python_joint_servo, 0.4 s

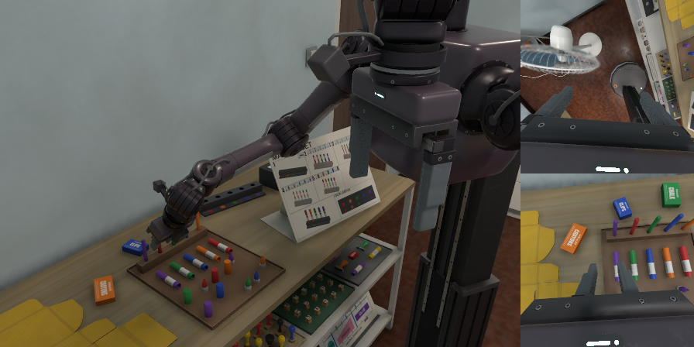R joints 27 28 -36 78 -22 -85 109, 587 -307 969, 29 -51 -81, -87 -50 1, 33. L joints -2 144 19 105 -84 55 119, 398 346 1415, 0 0 -100, 0 -100 0, 110. Torso joints 922. Base. Camera 670 700 1647, -30 -84 -44, -94 34 -1
right.servo_j([0.472, 0.496, -0.632, 1.369, -0.388, -1.475, 1.908])
right.gripper.move(0.033)
left.servo_j([-0.031, 2.515, 0.325, 1.834, -1.466, 0.966, 2.072])
left.gripper.move(0.110)
torso.move(0.922)
base.move(0.000, 0.000, 0.000)

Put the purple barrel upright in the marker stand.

right.servo_j([0.486, 0.512, -0.906, 1.191, -0.200, -1.278, 1.976])
left.servo_j([-0.030, 2.514, 0.324, 1.834, -1.467, 0.966, 2.071])
